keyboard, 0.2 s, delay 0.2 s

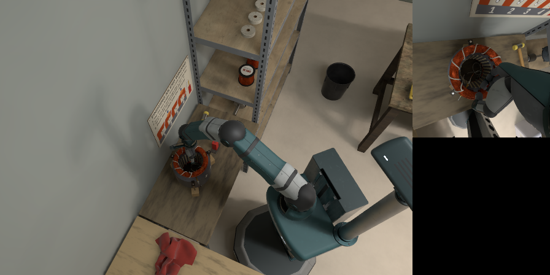R -158 1500 652, 18 75 -63, -11 66 75, 6, tips 18 32 106, 18 62 108, 6 44 74. Base. Camera 2517, -5 88 47, 100 6 0

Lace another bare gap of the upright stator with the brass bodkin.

> d6 f5 s21 i3 e19 j6
